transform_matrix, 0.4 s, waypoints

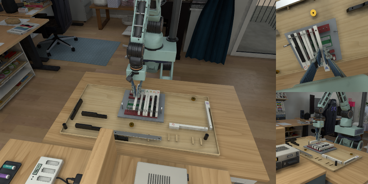R 434 -52 101, -1 1 -100, -2 -100 -1, 11. Base. Camera 1150 57 779, -73 -10 -68, -14 99 0
matrix: 1.000 -0.015 -0.006 0.434 -0.015 -1.000 0.006 -0.052 -0.006 -0.006 -1.000 0.101; gripper: 0.011
base: 0.000 0.000 0.000

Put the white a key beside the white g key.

matrix: 1.000 -0.015 -0.006 0.435 -0.015 -1.000 0.006 -0.052 -0.006 -0.006 -1.000 0.094; gripper: 0.000
